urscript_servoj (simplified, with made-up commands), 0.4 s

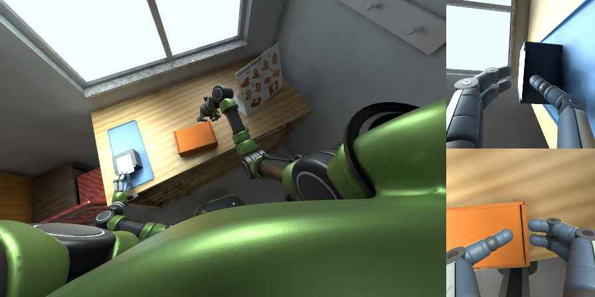R joints -7 18 90 39 -94 99, 605 -87 913, 18 1 -98, 4 -100 0, 20, tips 0 -19 129, 12 18 131, -12 18 130. L joints 62 -15 96 48 -71 -85, 424 423 863, 98 -18 -4, -4 1 -100, 26, tips 0 23 145, 12 -21 146, -12 -21 147. Torso joints 662. Base. Camera 91 -16 1645, 39 -12 -91, -29 -96 0
right: servoj([-0.1226, 0.3193, 1.5760, 0.6865, -1.6325, 1.7215])
right: rq_move(215)
right: set_thumb([0.000, -0.019, 0.129])
right: set_index([0.012, 0.018, 0.131])
right: set_middle([-0.012, 0.018, 0.130])
left: servoj([1.0903, -0.2622, 1.6801, 0.8453, -1.2439, -1.4841])
left: rq_move(202)
left: set_thumb([0.000, 0.023, 0.145])
left: set_index([0.012, -0.021, 0.146])
left: set_middle([-0.012, -0.021, 0.147])
set_torso([0.662])
set_base([0.000, 0.000, 0.0000])

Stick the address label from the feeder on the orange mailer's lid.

right: rq_move(214)
right: set_middle([-0.012, 0.018, 0.131])
left: servoj([1.0343, -0.2485, 1.6635, 0.8402, -1.1985, -1.4452])
left: set_thumb([0.000, 0.022, 0.145])
